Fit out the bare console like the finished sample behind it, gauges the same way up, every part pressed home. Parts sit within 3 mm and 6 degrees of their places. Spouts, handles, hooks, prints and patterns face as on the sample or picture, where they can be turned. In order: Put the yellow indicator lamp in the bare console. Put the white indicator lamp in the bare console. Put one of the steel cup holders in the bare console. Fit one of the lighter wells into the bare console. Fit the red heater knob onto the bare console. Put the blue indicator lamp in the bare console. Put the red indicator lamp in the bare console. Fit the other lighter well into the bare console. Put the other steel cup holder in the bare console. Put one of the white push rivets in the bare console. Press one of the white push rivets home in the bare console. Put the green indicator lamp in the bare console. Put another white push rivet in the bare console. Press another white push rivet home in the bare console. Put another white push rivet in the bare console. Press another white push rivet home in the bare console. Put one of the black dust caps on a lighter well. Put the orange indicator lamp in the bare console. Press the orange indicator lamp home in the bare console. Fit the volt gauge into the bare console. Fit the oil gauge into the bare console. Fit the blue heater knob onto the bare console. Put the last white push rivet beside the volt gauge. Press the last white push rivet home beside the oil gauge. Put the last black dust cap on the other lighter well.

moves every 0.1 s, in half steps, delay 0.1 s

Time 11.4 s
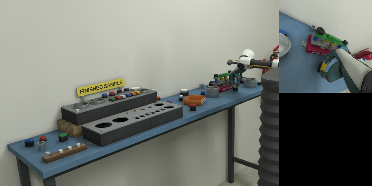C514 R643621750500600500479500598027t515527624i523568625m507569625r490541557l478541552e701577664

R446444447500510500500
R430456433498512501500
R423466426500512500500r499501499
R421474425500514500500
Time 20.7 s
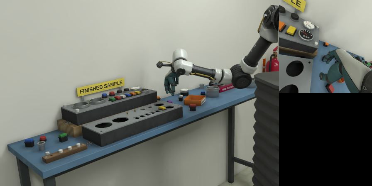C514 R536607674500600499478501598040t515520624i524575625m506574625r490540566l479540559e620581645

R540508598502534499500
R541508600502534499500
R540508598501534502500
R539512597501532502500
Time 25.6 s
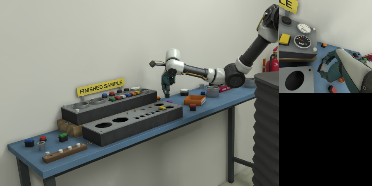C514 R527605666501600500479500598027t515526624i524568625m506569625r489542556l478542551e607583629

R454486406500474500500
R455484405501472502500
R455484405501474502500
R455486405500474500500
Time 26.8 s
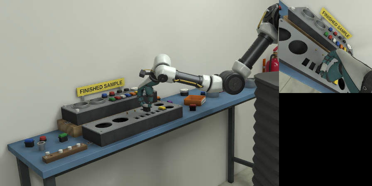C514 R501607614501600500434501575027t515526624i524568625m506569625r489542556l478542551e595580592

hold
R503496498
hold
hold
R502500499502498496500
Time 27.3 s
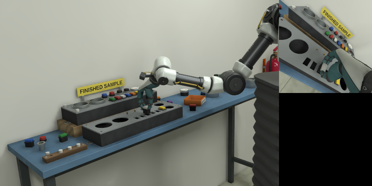C514 R501608614500600500434500575027t515527624i524568625m506569625r490543556l478542551e595580592

R502506499504498495500
R503512498503498498500
R503518498
R503518498
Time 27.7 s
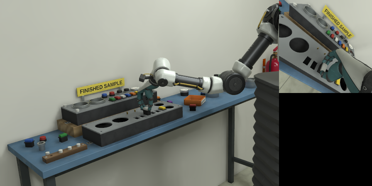C514 R501611614502600502433500574027t515527624i524568625m506569625r490543556l478542551e595580592

R502514499
R502508499
hold
hold
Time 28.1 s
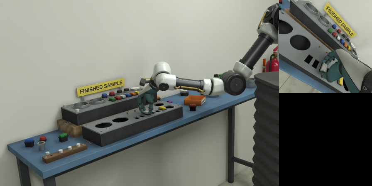C514 R501614614502600502433500574027t515526624i524568625m506568625r490543556l478542551e596581592

R503502498497500502500t502524492i499488496m500487494
R503508498496502505500t504537484i498481493m500481491
R505514497t505541481i497478493m500478490
R505520497498500501500t505543480i497479493m499478490
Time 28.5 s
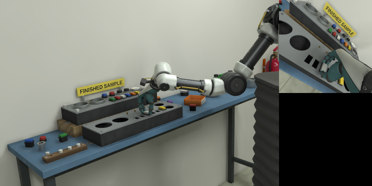C514 R501614615500600501434499575026t514526624i524567625m506568625r490543556l478542551e597582592

R504526495
R504530495
hold
Rt507542479i498478492m500479491
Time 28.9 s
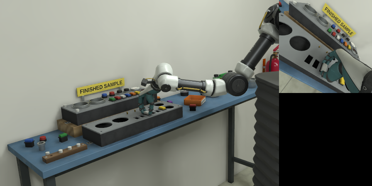C514 R501615614498600501434498575026t513527624i523567625m506568625r490543556l478542551e597582593

hold
Rt507542480i498479492
hold
R502518496
R502510496t505541481i497480493m498480492
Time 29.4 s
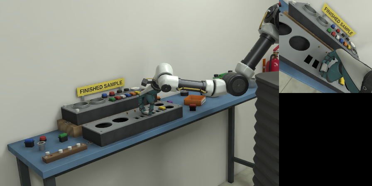C514 R501615615498600501434498575026t515527624i524567625m507568625r490543556l478542551e597582593

R501502497
R501496497t504532488i498485495m499485494
R501496497t502511497i500495498m500495498
R501494497t501499500i501501500m501501500
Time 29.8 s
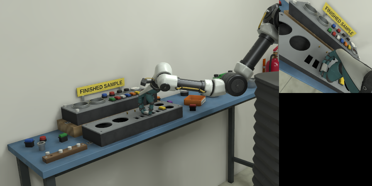C514 R501615615500600500434499575026t514526624i523567625m507568625r490543556l478542551e597582592

Rt500497500i500503500m501503500
Rt500495500i500505500m501506500
Rt501494500i500506500m500506500r500499502l501498502
Rt501496500i500503500m499502500r500498506l500499503
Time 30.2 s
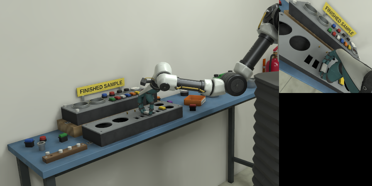C514 R501614614500600500434500575035t514522624i524571625m508572625r490543556l478542551e597582592

Rt500499500r500499504l501498506
Rr500499503
R504498500r500500502l500500503
Rt500501500l500500502
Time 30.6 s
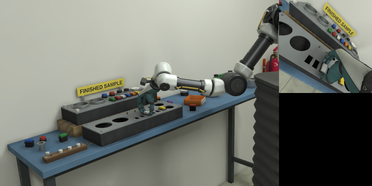C514 R501614614500600500434500575038t515520624i524573625m507573625r490541561l479539557e597582592

R504496500r500500502l500500502
Rr500500502
Rr500500502
Rr500500502l501500501
R502490499
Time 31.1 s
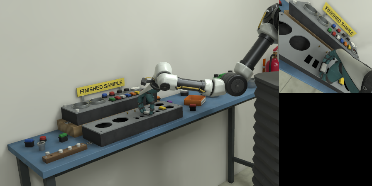C514 R501614615500600500434500575038t515520624i524573625m507573625r490541564l478539559e597582593

R502474499
R506454506r500499501
R509436518
R518434543t500487500i500513500m500513500
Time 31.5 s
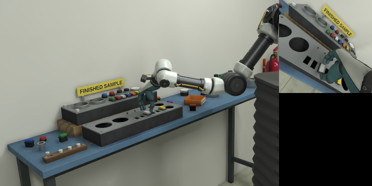C514 R502608616500600500434500575038t515520624i524573625m507573625r490540566l479539560e596581594

R527448571500502500500t500476500i500524500m500524500
R532464582499504498500
R529472574t500487500i500512500
R523480554
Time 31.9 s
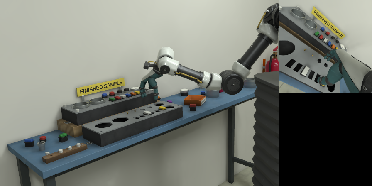C514 R507598631500600499435500576081t515499624i524595625m507595625r490540566l479539560e597582607

R516486532
R510490515503502501500
hold
R502496499500500500500
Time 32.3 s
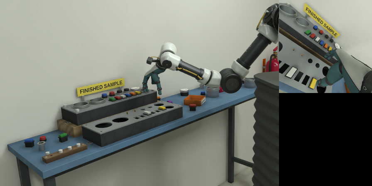C514 R510596638500600500435500576085t515497624i524597625m507597625r490540566l479539560e598582611

hold
R502496499
hold
hold
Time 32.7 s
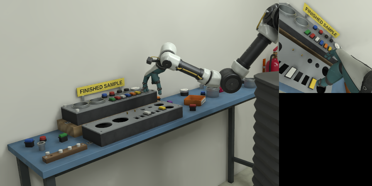C514 R510596638500600500435500576085t515497624i524597625m507597625r490540566l479539560e598582612

B499498494
B499494483
B498490470
B496487459
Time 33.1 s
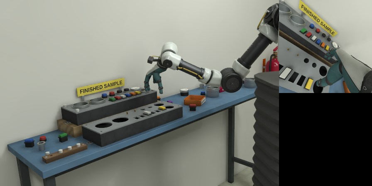C514 R514596647500600500439500579085t515497624i524597625m507597625r490540566l479539560e601582617

B495484449
B494481440
B494479433
B493478429
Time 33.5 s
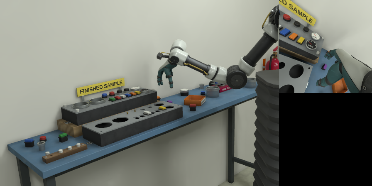C514 R535596679500600500454500589085t515497624i524597625m507597625r490540566l479539560e615582634

B492476425
B492476424
B493476424
B493478429
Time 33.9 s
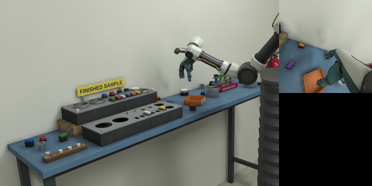C514 R569596714500600500476500597085t515497624i524597625m507597625r490540566l479539560e636582651

B493479433
B494482441
B496484449
B497487459
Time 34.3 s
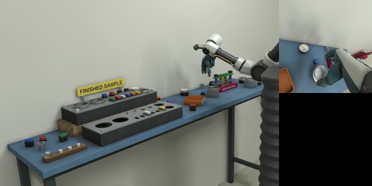C514 R602596735500600500494500600085t515497624i524597625m507597625r490540566l479539560e656582661

B497491471
B498494482
hold
hold
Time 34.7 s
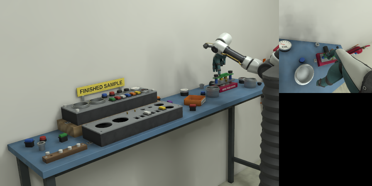C514 R613596741500600500500500600085t515497624i524597625m507597625r490540566l479539560e663582663

hold
hold
hold
hold
